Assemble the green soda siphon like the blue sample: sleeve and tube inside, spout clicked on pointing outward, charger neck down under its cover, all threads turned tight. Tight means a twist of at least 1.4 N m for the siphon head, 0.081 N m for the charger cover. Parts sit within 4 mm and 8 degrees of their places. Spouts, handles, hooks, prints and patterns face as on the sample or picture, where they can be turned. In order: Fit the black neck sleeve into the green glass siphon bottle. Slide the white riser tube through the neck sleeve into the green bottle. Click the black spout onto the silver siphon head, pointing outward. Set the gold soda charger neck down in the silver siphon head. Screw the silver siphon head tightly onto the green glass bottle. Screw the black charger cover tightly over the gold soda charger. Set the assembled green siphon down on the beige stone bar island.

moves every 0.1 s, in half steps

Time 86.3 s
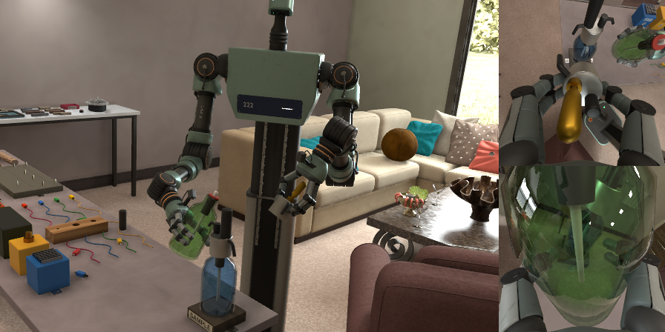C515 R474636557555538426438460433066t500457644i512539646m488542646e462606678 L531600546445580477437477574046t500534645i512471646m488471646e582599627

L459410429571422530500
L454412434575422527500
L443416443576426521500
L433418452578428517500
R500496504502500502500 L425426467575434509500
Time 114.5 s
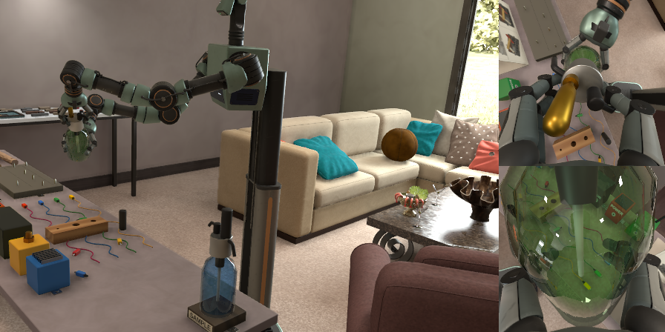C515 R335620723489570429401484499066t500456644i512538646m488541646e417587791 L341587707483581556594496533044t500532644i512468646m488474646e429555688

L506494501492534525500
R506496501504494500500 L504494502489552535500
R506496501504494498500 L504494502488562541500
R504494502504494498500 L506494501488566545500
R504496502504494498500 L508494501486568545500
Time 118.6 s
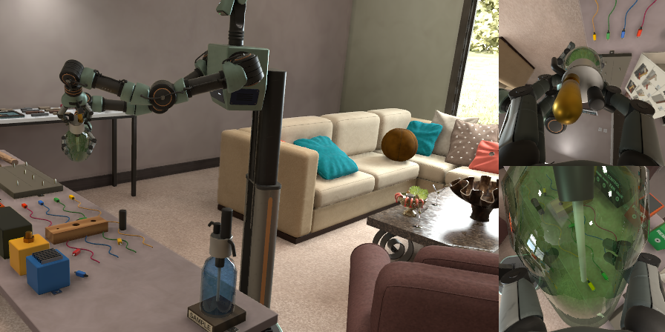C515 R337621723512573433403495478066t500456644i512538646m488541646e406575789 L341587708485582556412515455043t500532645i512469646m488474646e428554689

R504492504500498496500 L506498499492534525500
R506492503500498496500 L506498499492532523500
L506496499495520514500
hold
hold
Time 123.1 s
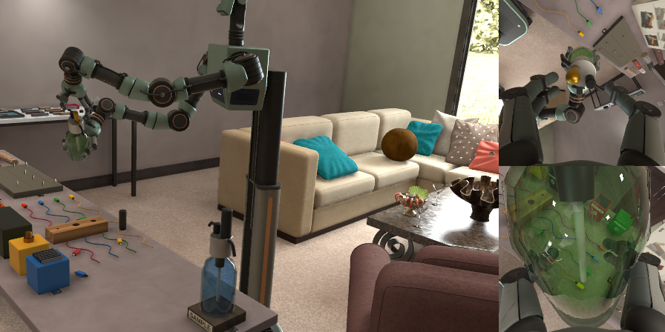C515 R334621723466565432406470518066t500456644i512538646m488541646e429595790 L344577700484582555404475511066t500543645i512459646m488459646e428551684

L500526522500504502500t500495500i500505500m500505500
L497540530500504502500t500495500i500505500m500505500
L497540530t500495500i500505500m500505500
L498534526498502502500t500495500i500505500m500505500
L502522518498504504500t500495500i500505500m500505500
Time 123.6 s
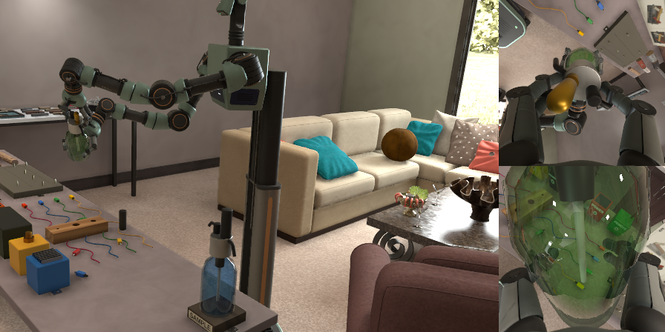C515 R334621723466565432406470518066t500456644i512538646m488541646e429595790 L342586706485582555405474514053t500536645i512465646m488466646e428554688

L505510510t500495500i500500501m500505500
L504502504500502502500t500501500m500505500
L506498501500502502500t500501500i500499500m500505500
R504492500498498498500 L506498501499506506500t500488497i500511497m500509498
R504492502 L506498501494524519500t500474492i500521495m500518495
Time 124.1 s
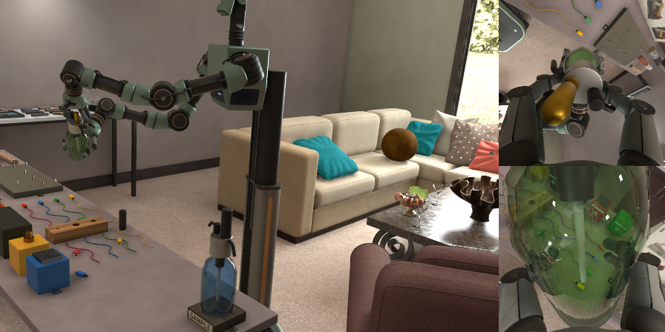C515 R334621723467565431406471517066t500456644i512538646m488541646e428595790 L341588707484582555407469519047t500533645i512467646m488471646e428555689

R504492504500496498500 L504496502491546531500t500464486i500527492m500525492
R504492504502494496500 L504498502486568545500t500466487
R504492502501492494500 L504498500483580556500t500466487i500527492m500526492
R506494501500492496500 L506498499485574552500t500467487
R506494501500492498500 L506498499488560541500
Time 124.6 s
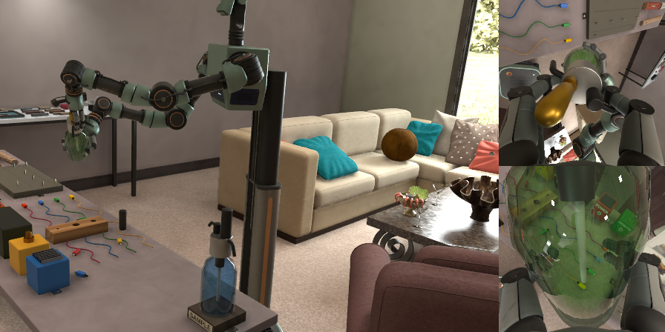C515 R334621723472567431404474513066t500456645i512538646m488541646e425593790 L341588707484582555453444569045t500531644i512467646m488471646e429555689

L506496499492534523500
hold
hold
R508494503502494496500 L504496500495518514500
R508494501502492496500 L504496500492536525500
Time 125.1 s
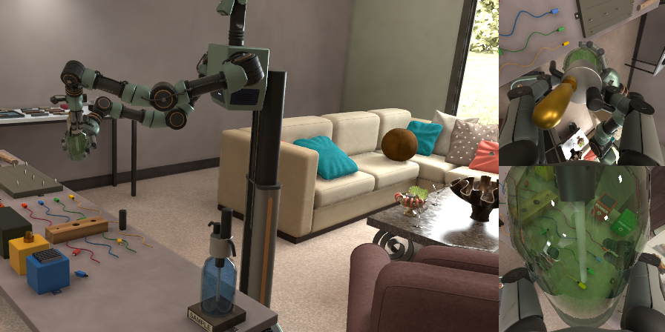C515 R334620723472567431404474514066t500456645i512538646m488541645e425593790 L341588707484581556470442576045t500531644i512467646m488471646e429556689

R508494501502490496500 L504496500487550535500
R510494501501488494500 L504496500485556539500
R510496503501486494500 L504496502487554539500
L504496500489546533500
R510496501503488492500 L504496500490532525500
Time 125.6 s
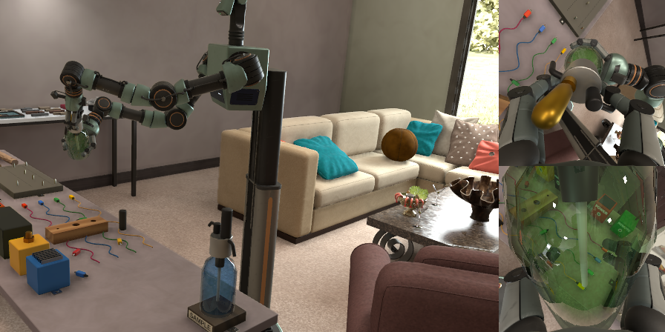C515 R334620723472566430405473513063t500458646i512537645m488539645e425593791 L342588707485581557512445582044t500531644i512467646m488472646e429555688

hold
hold
hold
L502496500495502507500t500475492i500522495m500520494
L502496500498490498500t500491498i500508499m500507499
L502496502499484494500t500501500i500499500m500499500
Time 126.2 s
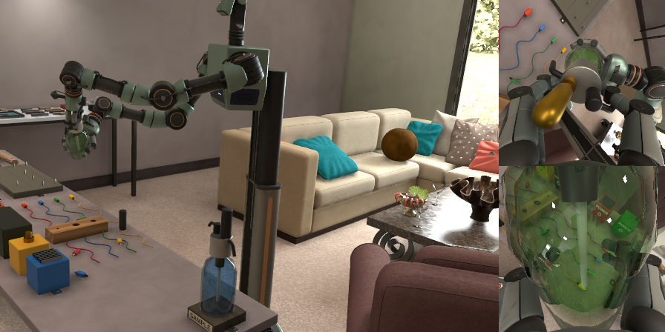C515 R334620723473566430404474513063t500458646i512537645m488538645e425593791 L342588707485581556506444582045t500531644i512466647m488471647e428555688

L502496502499482494500t500502500i500498500m500498500
Rt500530494i500474495m500474494 L502494502498488496500t500503500i500497500m500497500
L504494502t500504500i500496500m500497500
Lt500513501i500487500m500485500
R506496503 Lt500512501i500484499m500483499
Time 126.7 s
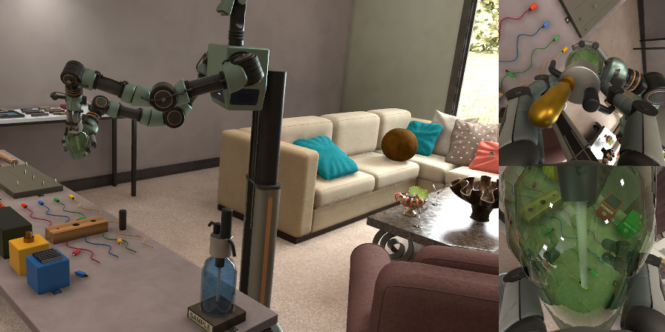C515 R334620723478568430403478509062t500458645i512536645m488538645e422591790 L341588707484582555497444583058t500538645i512461647m488464647e429556689

Li500485499m500489500
Li500489498
Lm500501500
Ri500473494 Lt500501500i500502500m500501500
Li500505501
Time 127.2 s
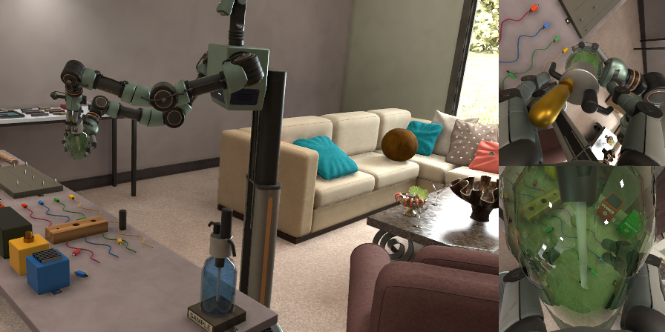C515 R335621723479568430403477507062t500458645i512536645m488538645e422591791 L341588707483582555497444583079t500546645i512446646m488454647e429556689

Li500506501
R502494504500500498500i500475495 L506496499
R497496510495508488500 L509484493i500503500
R491496517490516479500 L513470483
R488496521488520473500i500473494 L514456473i500503500
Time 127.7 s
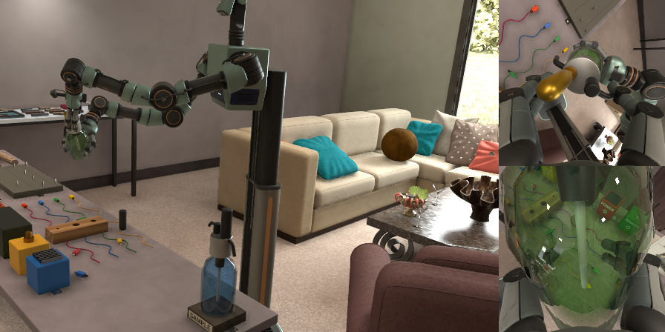C515 R334621724480568429402485513062t500458645i512536645m488538645e421591792 L342585706483582555497444583079t500549645i512452646m488454647e429555688

R486496521488520473500 L519448464
R491494515490512483500 L519440460500498500500
Ri500474495m500475495 L518444456502494500500
L521460448504480500500
L525486440506468497500
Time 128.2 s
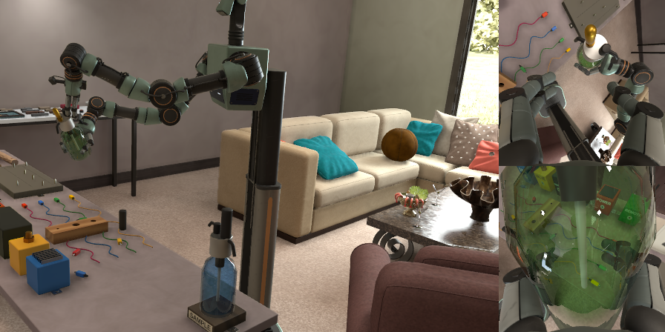C515 R331622727482566427403499523062t500458645i512536645m488538645e418589795 L345572694479581554491443582076t500547645i512454646m488454647e430554681

L531520439508456495500
L537550444507450493500
L548578455507448489500
L557592467507452487500
L564596476505458486500
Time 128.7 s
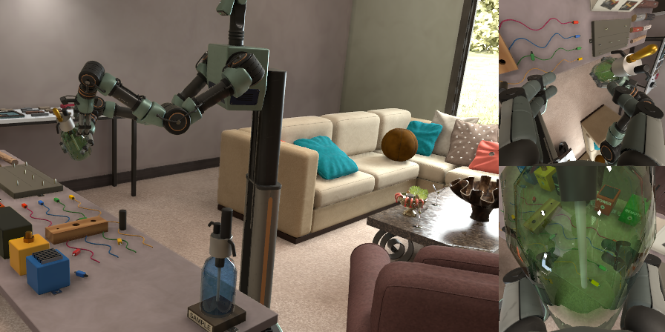C515 R331622727482566427403499523062t500458645i512536645m488538645e418589795 L354587680463581546453441566076t500547645i512454646m488454647e444577676

L567598484501462484500
L569596488498464482500
L569596490498464480500
L569596490496464476500
L569596488494464472500
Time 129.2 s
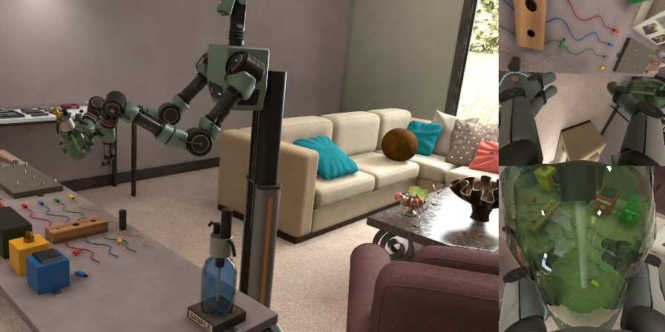C515 R331622727482566427403499523062t500458645i512536645m488538645e418589795 L370612676463586534427450547076t500547645i512454646m488454647e463595680

L569594488491462471500
L569596486487460467500
L565590484483462463500
L563588482480462462500
L553576485481466466500
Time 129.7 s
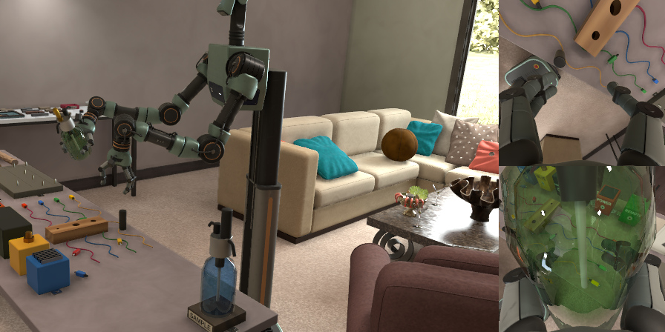C515 R331621727482566427403499523062t500458645i512536645m488538645e418589795 L390640670486598511403484517076t500547645i512454646m488454647e473601688

L539558488481476472500
L528540494488484481500
L516522497493492491500
L508510499
L504502500498500498500
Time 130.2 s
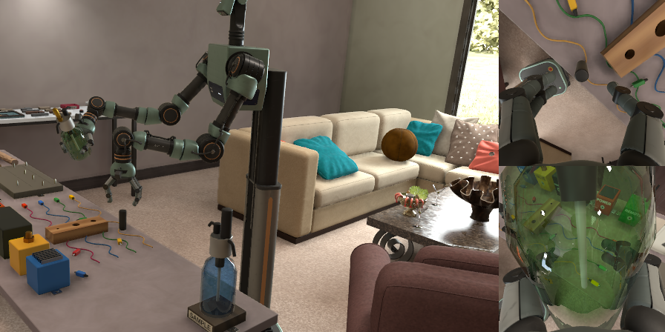C515 R331621727482566427403499523062t500458645i512536645m488538645e418589795 L396651668500600500400500504076t500547645i512454646m488454647e472601692

hold
hold
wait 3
L502496500
L500496500
hold
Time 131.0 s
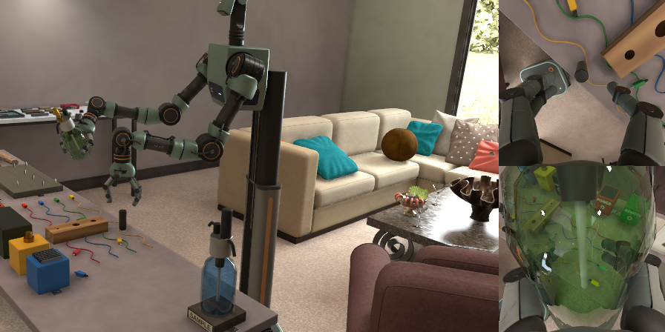C515 R331621727482566427403499523062t500458645i512536645m488538645e418589795 L396651668501600500400501504076t500547645i512454646m488454647e471601692

hold
Rt500530494i500475496
L504500502t500497500i500504500m500504500
L504510500500498502500t500496500i500505500m500505500
L504522500i500505500m500505500
L502532500t500495500i500505500m500505500
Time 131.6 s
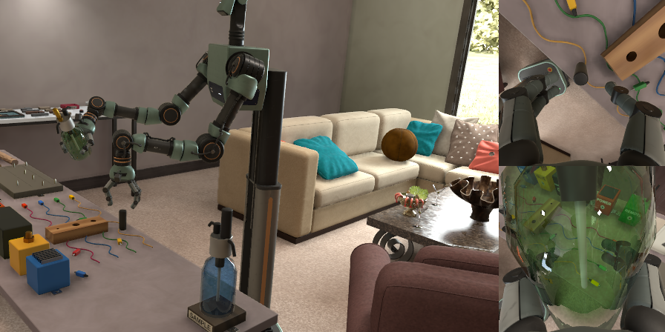C515 R331621727482566427403499523062t500458645i512536645m488538645e418589795 L395654668500600500400500503068t500544645i512458646m488458647e472601692

L502540502t500495500i500505500m500505500
L502538502t500495500i500505500m500505500
L504532502t500495500i500505500m500505500
L504520500t500495500i500505500m500505500
L504510500t500495500i500505500m500505500
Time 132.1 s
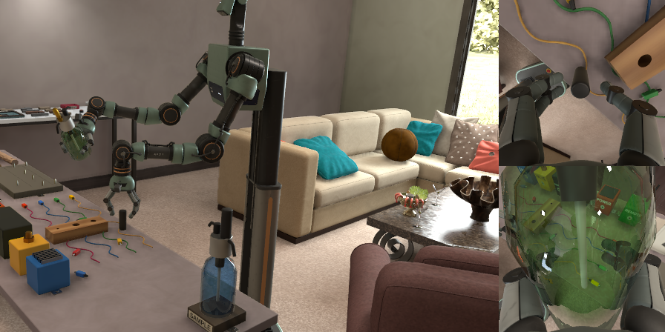C515 R331622727482566427403499523062t500458645i512536645m488538645e418589795 L395663668500600500400500503053t500536645i512466646m488465647e472601691

L502502502t500495500i500505500m500505500
L502500502t500495500i500505500m500505500
Lt500495500i500505500m500505500
Lt500495500i500505500m500505500
Lt500495500i500505500m500505500
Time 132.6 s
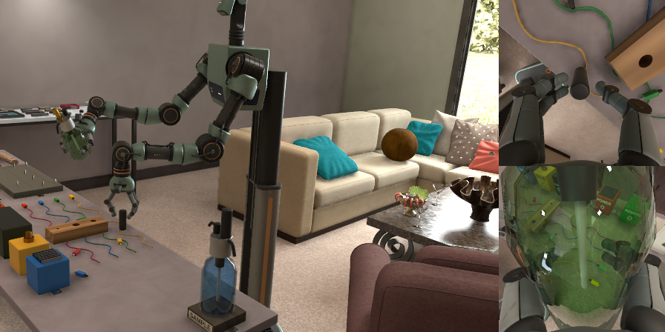C515 R331622727482566427403499523062t500458645i512536645m488538645e418589795 L395664668500600500400500503039t500529645i512473646m488473647e472601691

Lt500495500i500505500m500505500
Lt500496500i500505500m500505500
Lt500496500i500505500m500505500
Lt500496500i500505500m500505500
Lt500496500i500505500m500505500
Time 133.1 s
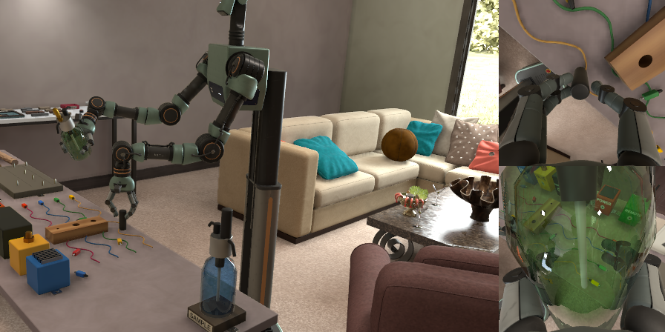C515 R331622727482566427403499523062t500458645i512536645m488538645e418589795 L395663668500600500400500503025t500522645i512480646m488480647e472601691

Lt500496500i500505500m500505500
Lt500496500i500505500m500505500
Lt500501500i500505500m500506500
Lt500497499i500502499m500503499
Lt500490496i500506497m500506497
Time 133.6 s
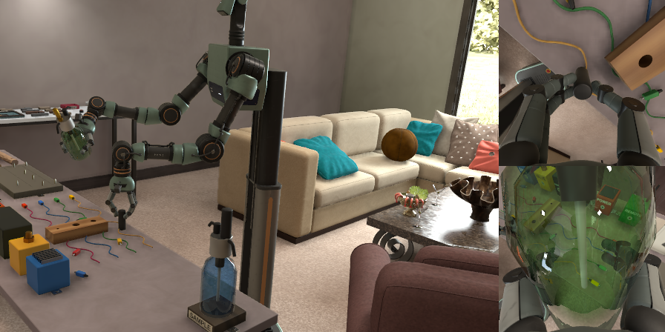C515 R331621727482566427403499523062t500458645i512536645m488538645e418589795 L395663668500600500400500503020t500521645i512484647m488484647e472601691

Lt500483494i500509496m500509496
Lt500483493i500510496m500511495
Lt500485494i500511496m500512495
R504494504500502502500 L504494502
R499504510499506512500 L504488502
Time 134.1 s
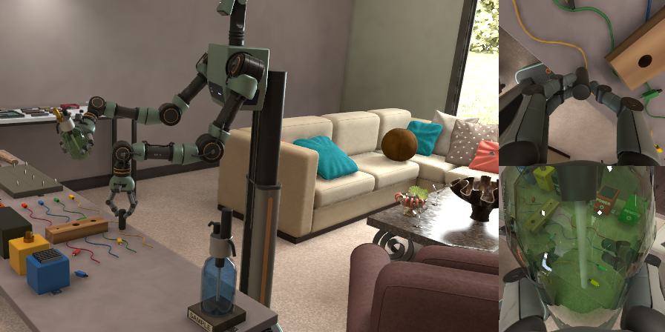C515 R331622727480566427403497524062t500458645i512536645m488538645e418589795 L395663668500600500400500503017t500518645i512484646m488484646e472601691

R494516519496510524500 L502478502502500502500
R492524525493516537500 L496460502505500508500
R494524525490520543500 L490442505509500515500
R498520520490524545500 L481424510516502523500
R501512516494524545500 L469410513522506526500
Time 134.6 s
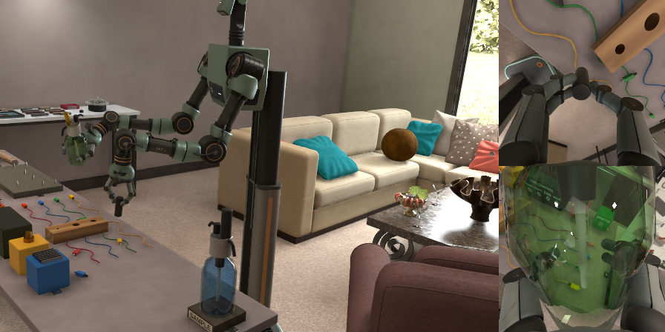C515 R328628733448548430415467541062t500458645i512536645m488538645e433599799 L391649670487599509401487504017t500518645i512484646m488484646e474602689

R503506510499522538500 L457402514525508530500
R503502506505518528500 L449400517527508530500
R502498504503512516500 L441400519526508526500
L438400520526510520500
Rt500530493i500474496m500476496 L436400520524510516500
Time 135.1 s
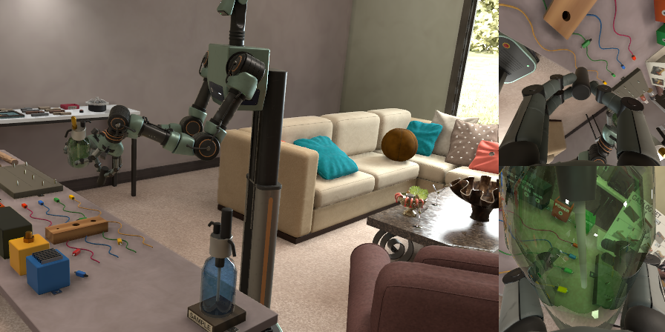C515 R327629734432539437427451548062t500458645i512536645m488537645e443603797 L375623675468588534407464506017t500518645i512484646m488484646e468597680

L435402518521508512500
L435402516521508510500
R504494502 L437400516519508506500
L439400518516508505500
L442400521516508503500
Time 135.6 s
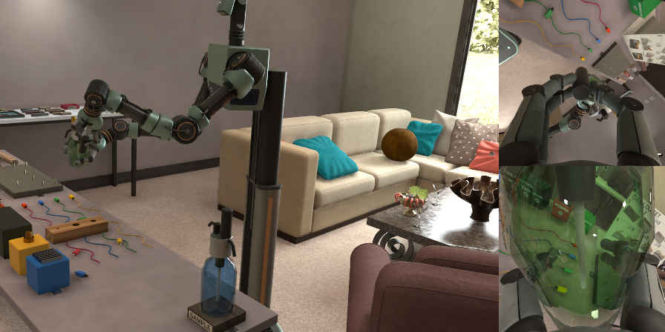C515 R327629734432539437427451548061t500457644i512535645m488536645e443603797 L357596680466579551410457506017t500518645i512484646m488484646e449582675

L446400527514508499500
R504494502500500498500 L449398533510508495500
L456402542503508492500
L464412549499506488500
L474430550495506488500
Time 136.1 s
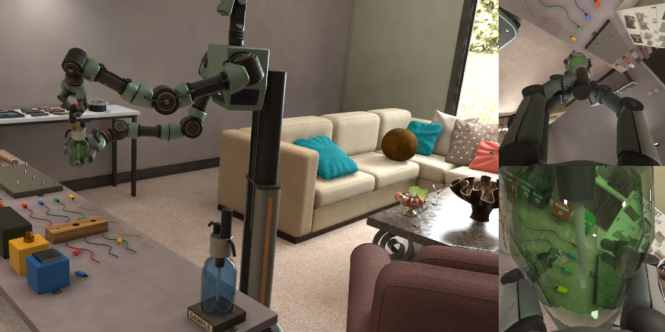C515 R327630734433539437427452548061t500457644i512535645m488536645e443603797 L344572690476578557407464510017t500518645i512484646m488484646e432557677

L484452544493504489500
L493476533493502493500
L498492520496502496500
L503500508
L504498502500500500500
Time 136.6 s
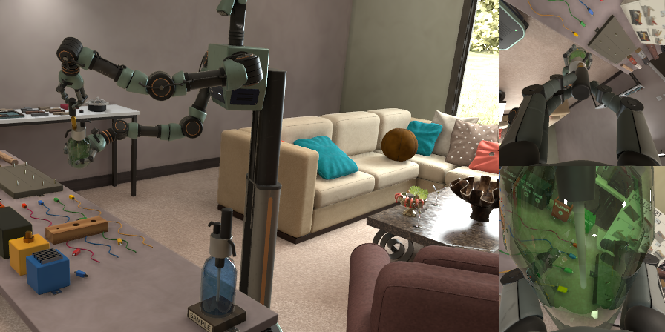C515 R327630734433539437427452548061t500457644i512535645m488536645e443603797 L342568696482582555406469514017t500518645i512484646m488484646e427545682

hold
L506496501
hold
hold
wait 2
L508498501
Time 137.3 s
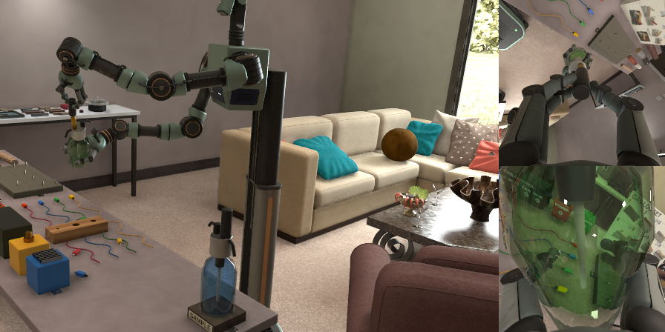C515 R327630734433539437427452548061t500457644i512535645m488536645e443603797 L342568696482582555406470514017t500518645i512484646m488484646e427545682

L510498501
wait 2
L506496501
hold
L504500504500500498500
L503506506500500496500
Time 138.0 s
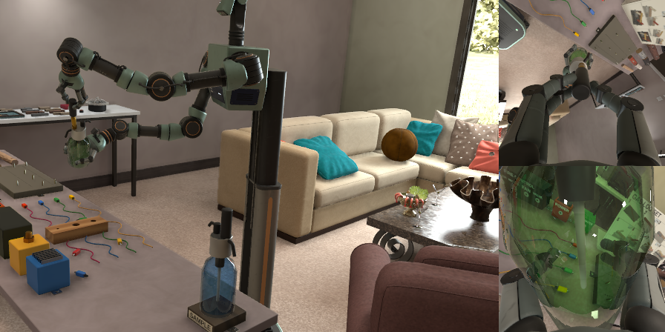C515 R327630734433539437427452548061t500457644i512535645m488536645e443603797 L342569696482582555405471514017t500518645i512484646m488484646e427546682

L503512510500500496500
L501514512502500496500
L501514512
L503512514
L504514518
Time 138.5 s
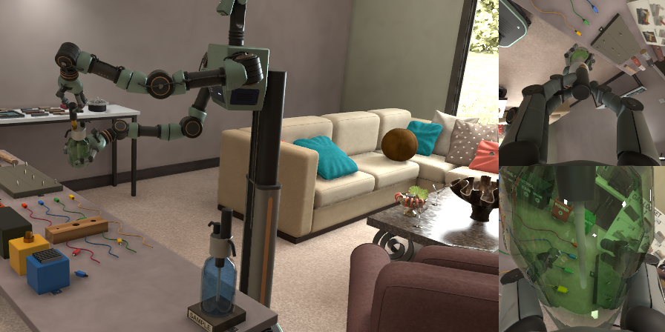C515 R327630734433539437427452548061t500457644i512535645m488536645e443603797 L341573699485582555405473514017t500518645i512484646m488484646e426544683

R504494502 L504516522
L502518524
L502520524
L502520522
L502520520
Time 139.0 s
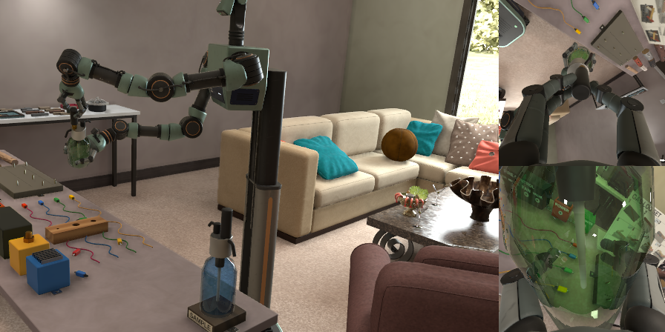C515 R327630734433539437427452548061t500457644i512535645m488536645e443603797 L340579705485582555405473513017t500518645i512484646m488484646e426547686

L503516516
L503512510
L505508508
L505504508
L505504506
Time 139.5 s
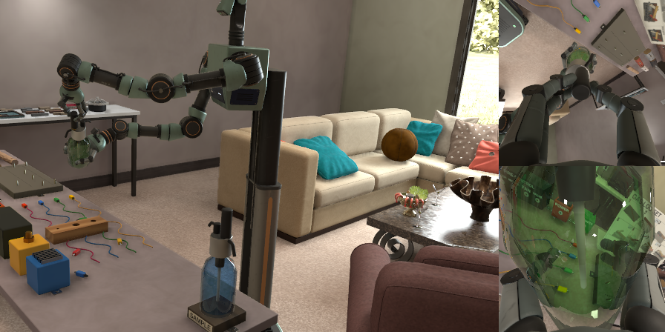C515 R327630734433539437427452548061t500457644i512535645m488536645e443603797 L339583707485582555405473514017t500518645i512484646m488484646e426548688

L504502504
hold
hold
hold
R504492500502496498500 L508498503495520514500
R504492500502494496500 L508498503489544531500
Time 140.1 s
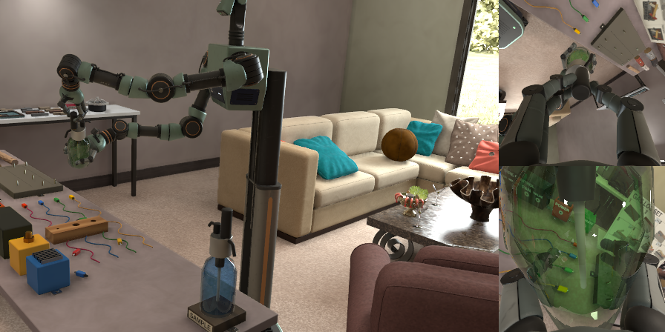C515 R327630734433540437426452548061t500457644i512535645m488536645e442603797 L339583707484582555407470519017t500518645i512484646m488484646e426548688

R504492502501490494500 L506498503484568546500
R504492502501488492500 L507498505481582554500
R504492500503488492500 L507496505479590558500
R504494500503488492500 L508498503479590558500
R504494500503488492500 L508498503479592560500
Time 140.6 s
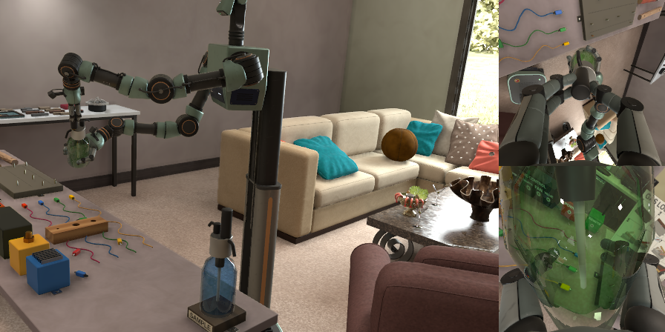C515 R328630734443545431419456539061t500457644i512535645m488536645e437601799 L339583708484583553466445577017t500518645i512484646m488484646e427549689

R506494501503488492500 L508500503481592560500
R506492501503488492500 L508498503479594562500
R506492501503488492500 L508496503479594562500
R506494499503488492500 L508498503479590560500
R504494500503488492500 L508498501479592560500
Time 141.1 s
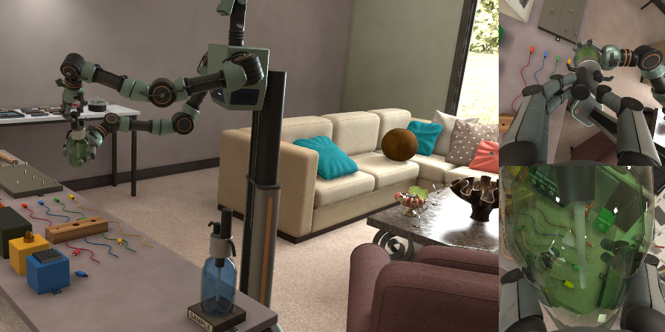C515 R328630734454550427412461529061t500457644i512535645m488536645e432599801 L339583708481583552562469572017t500518645i512484646m488484646e428553690

R504494500503488490500 L508498499479592560500
R504492502503488492500 L508498499479594560500
R506494501503488492500 L508498499479594560500
R504492502503488492500 L508496499479592560500
R504494502503488490500 L508498499479592562500
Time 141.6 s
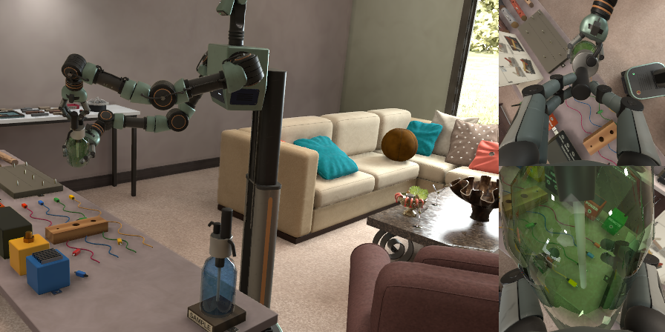C515 R329630734465554424408467519061t500457644i512535645m488536645e426596802 L340583708480583553598518508017t500518645i512484646m488484646e428555690

R504494502505488490500 L506498497479592562500
R506494501505488490500 L506498497479592560500
R504492502503490492500 L506498499479592560500
R504494502503490492500 L506498499481592560500
R504494502503488490500 L506498499479592560500
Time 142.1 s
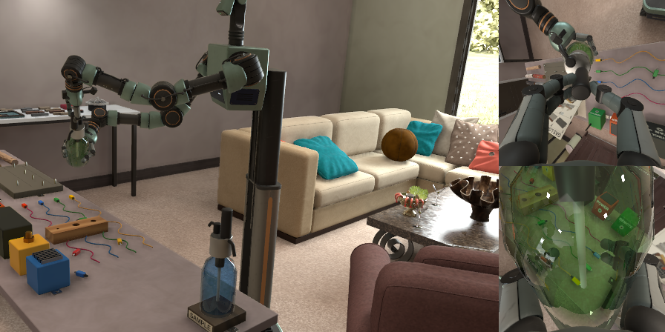C515 R329630734479559422404474506061t500457644i512535645m488536645e419591801 L340583708480581555538558428017t500518645i512484646m488484646e428555689

R504492502503488490500 L504496500479590560500
R506494501503488490500 L504498500479592562500
R506494501503490490500 L506496497479592560500
R504494502503490492500 L506494497479590560500
R504492502503490492500 L506492499481590560500
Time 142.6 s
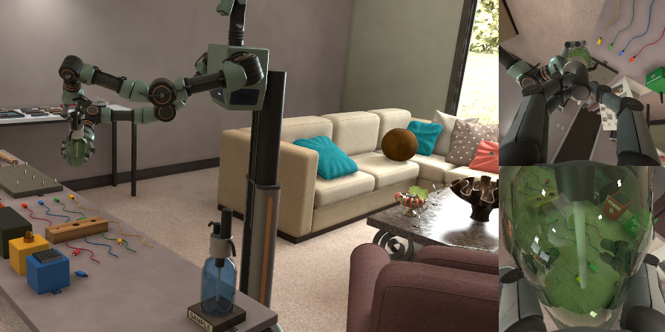C515 R330630734492562422402481495061t500457644i512535645m488536645e412585800 L339583707482581556442537428017t500518645i512484646m488484646e428552688

R506494503503488492500 L506494499481586558500
R506494503503490492500 L506492499482574550500
R506494503503494494500 L506492499487558537500
R504494504502498496500 L508492499492532521500
Ri500476496 L508494497497512508500
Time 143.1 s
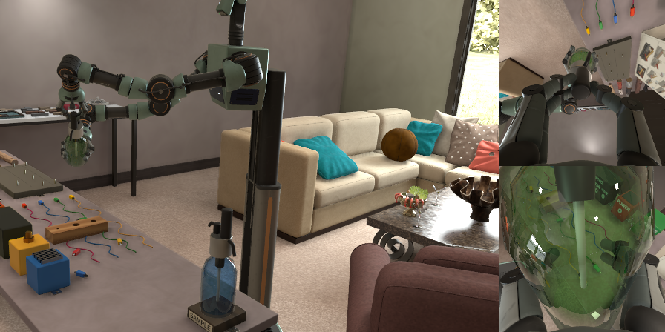C515 R330630734501564423402486487061t500457644i512535645m488536645e406579799 L339583707484582556404500473017t500518645i512484646m488484646e427549688

hold
hold
L510494499500498500500t500489496i500509497m500509497
L508494499502496498500t500496499i500503499m500503499
L508494499502496498500t500501500i500499500m500499500
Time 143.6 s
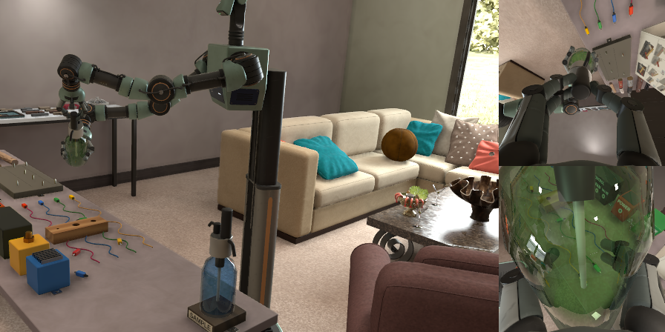C515 R330630734502564423402486487061t500457644i512535645m488536645e406578798 L339583707484581556404500473018t500519645i512484646m488483647e427549688

L508494499502492496500t500502500i500498500m500498500
R506494501500504502500 L510496499505476486500t500503500i500497500m500497500
R506492499498506504500 L510498499509456471500t500503500i500496500m500496500
R506492499496510504500 L510500501514434457500t500507500i500493500m500493500
R504490500497512506500 L508500503519418446500t500504500i500493500m500494500
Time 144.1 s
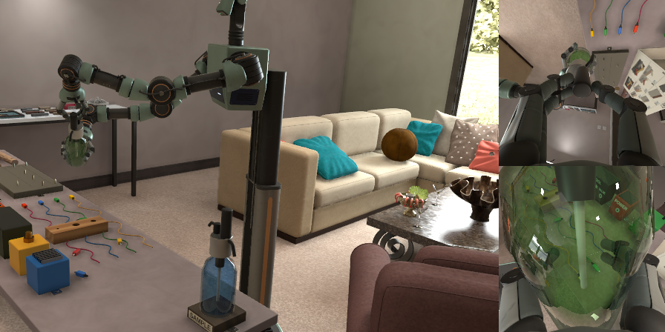C515 R330630734498563423402485490061t500457644i512535645m488536645e409582799 L339583707483581556414515452026t500523645i512480646m488480647e427551688

R504494500497512508500 L508500503521410440500
R504492500497512508500 L508500503521410440500
R504494500497512508500 L508500503521408440500t500501500m500499500
R504492500497512508500 L508498501521408440500
R504492500497512508500 L508494501521406440500
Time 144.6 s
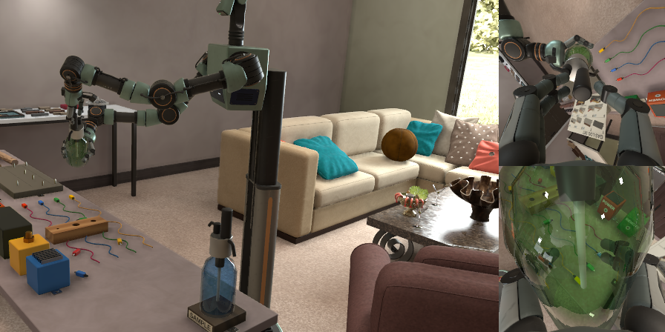C515 R329630734483560422403477503061t500457644i512535645m488536645e417589801 L340583708481581556505558418036t500527645i512474647m488474647e428554689

R504492502497512508500 L508496501519410442500
R504494502497512508500 L506498503521408440500
R504494502497512508500 L506496503521408438500
R504494500497512506500 L506496501521408438500
R502494500499512506500 L506494501521406440500
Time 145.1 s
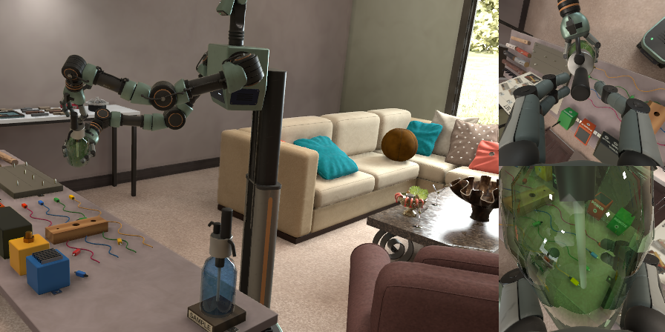C515 R329630734470556423406470514061t500457644i512535645m488536645e424595802 L340583708480582554586540470036t500527645i512474647m488474647e428555690

R502494500499512508500 L504494502521408442500
R504492500497512508500 L504496502521406440500
R506494501497512506500 L504496502521408440500
R504492502497512508500 L504496502521408440500
R502494502497512508500 L504496502521408440500
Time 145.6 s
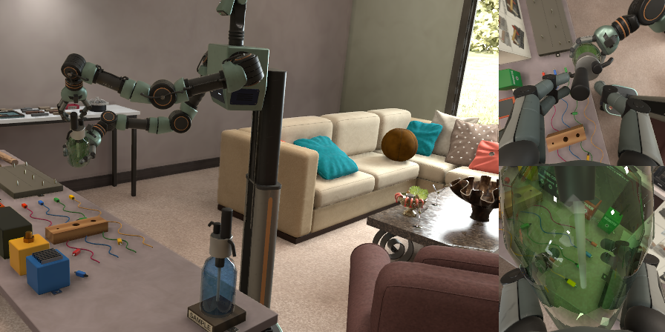C515 R329630734458552426410463525061t500457644i512535645m488536645e430598801 L339583708481583552584487552036t500527645i512474647m488474647e428553690

R502494500497512506500 L504496502521408440500
R502494500497512506500 L504496500521408440500
R504494500499512508500 L504496500521408440500
R504494502499512508500 L506498499521408440500
R504492502497512506500 L506496499521408440500
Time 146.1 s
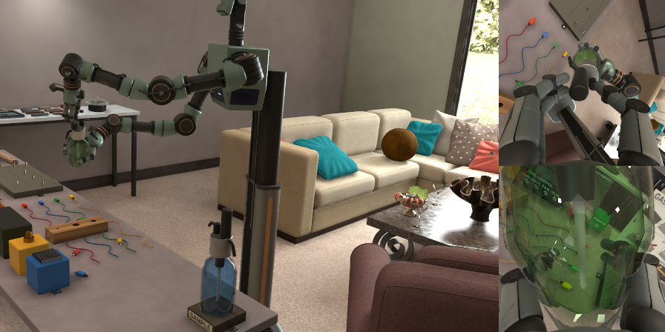C515 R328630734446547430417457535061t500457644i512535645m488536645e436601800 L339583708483583553501447585036t500527645i512474647m488474647e427550690

R504494502497512506500 L506498497521408440500
R504492500497512508500 L506498497519408440500
R504494500497512508500 L506498499519408440500
R502494500497510506500 L506496499519412444500
R502494502498508504500 L508498499518426452500
